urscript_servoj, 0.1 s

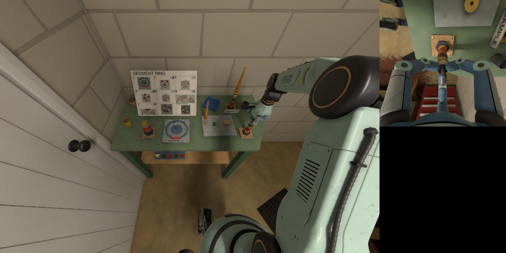R joints 7 35 87 1 51 11, 547 -62 138, 1 1 -100, 95 -32 0, 15, tips 0 -16 132, 13 8 132, -14 7 132. Torso joints 292. Base. Camera 43 223 713, 57 10 -82, 18 -98 0
servoj([0.1139, 0.6039, 1.5233, 0.0245, 0.8927, 0.1971])
rq_move(227)
set_thumb([0.000, -0.016, 0.132])
set_index([0.013, 0.008, 0.132])
set_middle([-0.014, 0.007, 0.132])
set_torso([0.292])
set_base([0.000, 0.000, 0.0000])

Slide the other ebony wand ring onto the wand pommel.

servoj([0.1140, 0.6032, 1.5245, 0.0246, 0.8906, 0.1969])
rq_move(254)
set_thumb([0.000, -0.015, 0.132])
set_index([0.012, 0.007, 0.132])
set_middle([-0.013, 0.006, 0.132])
